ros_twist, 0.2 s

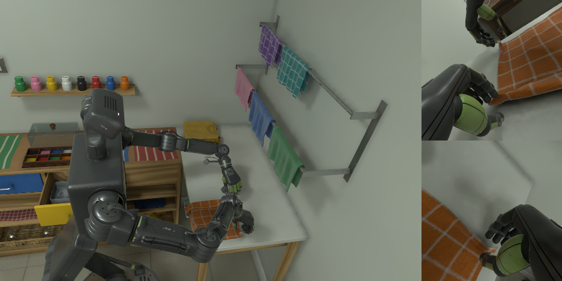R 594 -54 214, -10 -1 -99, 99 5 -10, 24, tips 15 27 124, 21 66 125, 4 66 125, -13 67 121, -28 69 109. L 607 160 210, 5 -23 -97, -21 95 -23, 24, tips 15 -27 124, 21 -66 125, 4 -66 125, -13 -67 122, -27 -69 109. Base. Camera 131 -857 1383, 25 76 -60, 96 -25 10

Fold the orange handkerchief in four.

right_twist: {linear: {x: 0.000, y: -0.005, z: 0.116}, angular: {x: 0.00, y: -0.04, z: 0.00}}
right_gripper: {position: 0.027}
right_thumb: {thumb_x: 0.000, thumb_y: 0.000, thumb_z: 0.000}
right_index: {index_x: 0.001, index_y: 0.007, index_z: 0.000}
right_middle: {middle_x: 0.000, middle_y: 0.006, middle_z: 0.000}
right_ring: {ring_x: 0.000, ring_y: 0.000, ring_z: 0.000}
right_little: {little_x: 0.000, little_y: 0.008, little_z: 0.000}
left_twist: {linear: {x: 0.005, y: 0.051, z: 0.110}, angular: {x: 0.04, y: 0.00, z: 0.22}}
left_gripper: {position: 0.027}
left_thumb: {thumb_x: -0.001, thumb_y: 0.007, thumb_z: 0.000}
left_index: {index_x: 0.000, index_y: 0.000, index_z: 0.000}
left_middle: {middle_x: 0.000, middle_y: -0.006, middle_z: 0.000}
left_ring: {ring_x: 0.000, ring_y: 0.000, ring_z: 0.000}
left_little: {little_x: 0.000, little_y: 0.000, little_z: 0.000}
cmd_vel: {linear: {x: 0.000, y: 0.000}, angular: {z: 0.00}}
